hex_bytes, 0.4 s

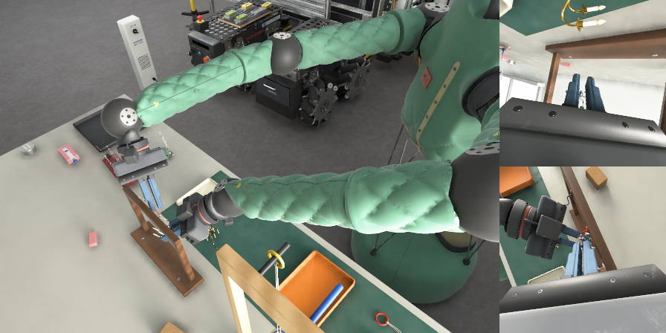R -270 625 510, 22 84 -50, -85 -8 -52, 5. L -262 716 489, -84 53 -6, 7 0 -100, 12. Camera 788, -5 71 70, 100 8 0

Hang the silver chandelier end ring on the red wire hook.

7F87FF689800800800EE3800801800800800800E4B
